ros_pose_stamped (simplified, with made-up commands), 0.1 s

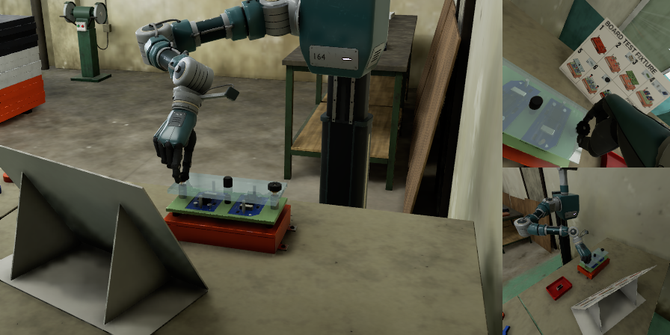R 584 -153 125, 1 0 -100, 99 12 1, 12, tips 14 28 124, 15 66 125, 6 45 63, -10 43 56, -22 42 51. Base. Camera 1603 546 624, -83 -43 -37, -46 89 0
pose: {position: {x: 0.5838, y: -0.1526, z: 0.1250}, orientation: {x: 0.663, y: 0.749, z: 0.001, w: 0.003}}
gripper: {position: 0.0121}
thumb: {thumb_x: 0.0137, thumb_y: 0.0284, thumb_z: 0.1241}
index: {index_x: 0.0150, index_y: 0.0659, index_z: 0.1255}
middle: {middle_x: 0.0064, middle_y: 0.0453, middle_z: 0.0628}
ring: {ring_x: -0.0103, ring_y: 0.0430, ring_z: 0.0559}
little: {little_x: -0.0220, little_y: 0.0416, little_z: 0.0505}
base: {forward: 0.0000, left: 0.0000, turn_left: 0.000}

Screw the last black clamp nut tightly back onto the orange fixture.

pose: {position: {x: 0.5837, y: -0.1532, z: 0.1254}, orientation: {x: 0.664, y: 0.748, z: 0.000, w: 0.003}}
gripper: {position: 0.0140}
thumb: {thumb_x: 0.0136, thumb_y: 0.0269, thumb_z: 0.1242}
index: {index_x: 0.0149, index_y: 0.0673, index_z: 0.1256}
middle: {middle_x: 0.0064, middle_y: 0.0454, middle_z: 0.0630}
ring: {ring_x: -0.0106, ring_y: 0.0425, ring_z: 0.0557}
little: {little_x: -0.0215, little_y: 0.0417, little_z: 0.0504}
base: {forward: 0.0000, left: 0.0001, turn_left: 0.000}
